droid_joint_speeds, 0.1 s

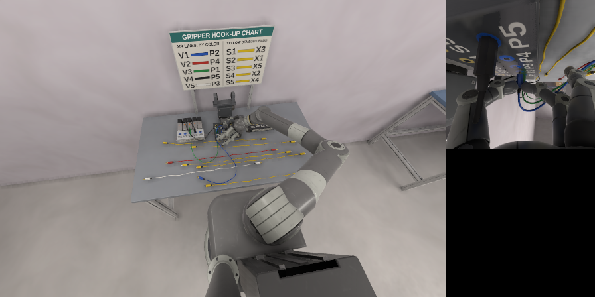R joints 66 103 74 92 144 -52 29, 654 48 919, 22 78 -58, -96 27 0, 5, tips 0 -17 159, 30 95 176, 0 11 161, -30 94 176. Torso joints 909. Base. Camera 6 146 1762, 51 -8 -86, -15 -99 0

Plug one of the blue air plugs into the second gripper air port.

[0.04, -0.05, 0.01, 0.07, 0.01, 0.00, 0.03, 1.00, 0.000, -0.050, 0.030, 0.000, 0.089, -0.039, 0.000, 0.080, 0.070, 0.000, 0.070, -0.040, -0.001, 0.000, 0.000, 0.00]
